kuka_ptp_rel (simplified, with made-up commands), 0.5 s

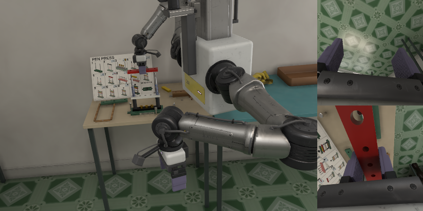R joints 29 134 -65 134 -75 47 19, 181 -539 1027, 0 0 -100, 27 96 0, 32. L joints 65 90 -61 130 93 -93 41, 341 420 1050, 0 0 -100, 0 -100 0, 94. Torso joints 343. Base. Camera 545 1091 1628, -23 -86 -45, -95 30 -8

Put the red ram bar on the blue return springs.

R: PTP_REL {A1 -1.10, A2 -1.69, A3 -1.48, A4 -0.14, A5 -2.82, A6 -2.01, A7 1.77}
R: GRIP(0.0)
L: PTP_REL {A1 0.01, A2 -0.06, A3 0.01, A4 -0.01, A5 0.00, A6 -0.02, A7 0.04}
